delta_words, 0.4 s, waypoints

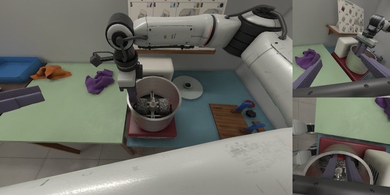R -54 369 263, 2 100 1, 1 -1 100, 27. L -331 247 189, 68 34 65, 73 -42 -54, 128. Base. Camera 593, 0 82 57, 100 0 0

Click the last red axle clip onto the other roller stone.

R left 1 down 23 away 1 tipaway 0 close 26 B500500500
